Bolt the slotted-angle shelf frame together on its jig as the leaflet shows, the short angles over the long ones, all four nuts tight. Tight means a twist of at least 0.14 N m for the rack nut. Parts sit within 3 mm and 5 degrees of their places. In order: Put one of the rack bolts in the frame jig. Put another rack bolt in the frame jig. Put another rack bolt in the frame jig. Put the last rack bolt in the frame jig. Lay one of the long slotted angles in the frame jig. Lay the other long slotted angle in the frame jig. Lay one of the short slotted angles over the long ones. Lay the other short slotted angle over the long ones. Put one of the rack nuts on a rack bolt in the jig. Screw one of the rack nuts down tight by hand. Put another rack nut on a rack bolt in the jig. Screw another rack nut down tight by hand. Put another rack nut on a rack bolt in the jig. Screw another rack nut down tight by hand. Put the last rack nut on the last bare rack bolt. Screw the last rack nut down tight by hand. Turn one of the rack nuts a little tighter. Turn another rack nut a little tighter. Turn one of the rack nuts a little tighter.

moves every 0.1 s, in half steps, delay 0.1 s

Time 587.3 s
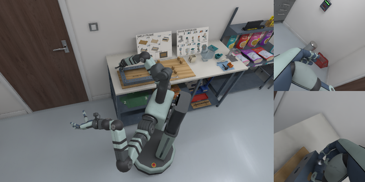C550 R471801572499600501470499595004t509526589i516549589m506537556r492534550e525711514 L418726383431505572567466566081t513510603i518411604m503411605r489410602e490748322

hold
hold
Rt510508497
Rt510508497
Rt510504499
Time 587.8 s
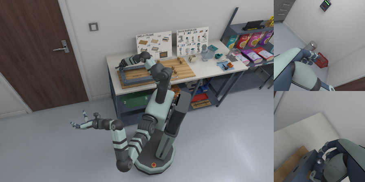C550 R472801572499600500471500596004t512526589i518549589m506537555r492534549e525711514 L418726383431505572567466566081t513510603i518411604m503411605r489410602e490748323

hold
Rt511504499
hold
Rt511504499
Rt510502499
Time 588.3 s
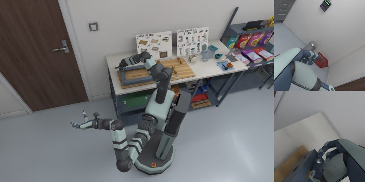C550 R472801572499600500470500596004t514526589i518549589m506537555r492534549e525711514 L418726383431505572567466566081t513510603i518411604m503411605r489410602e490748323

Rt510502499
hold
R502532499497506497500t510502500
R502532499497512497500
R502532499497516497500t509501500
